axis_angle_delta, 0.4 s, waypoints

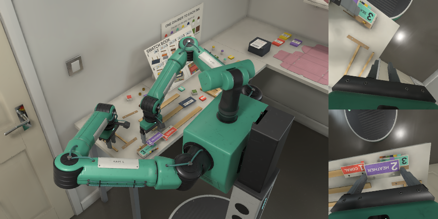R 423 19 879, 0 0 -100, 11 99 -1, 99. L 523 201 915, -1 -1 -100, -28 96 -1, 27. Base. Camera -286 839 2055, 45 -58 -68, -79 -61 0

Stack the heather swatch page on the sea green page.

right position: -2.1 3.4 -0.6; rotation: 1.00 0.04 0.00 0.6; gripper: 9.6
left position: 1.9 3.8 -0.1; rotation: 0.02 -0.04 -1.00 14.4
base: 0.0 0.0 0.0
